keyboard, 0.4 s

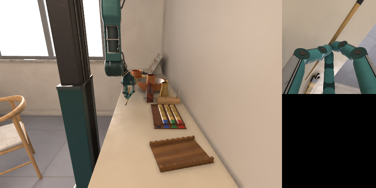R -87 390 998, 0 100 -1, -100 0 8, 2, tips 0 -3 151, 11 6 155, -11 6 155. Base. Camera 460, 0 35 94, 100 -1 0

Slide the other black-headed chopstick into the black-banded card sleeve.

> a5 f32 w4 k1 q5 x2
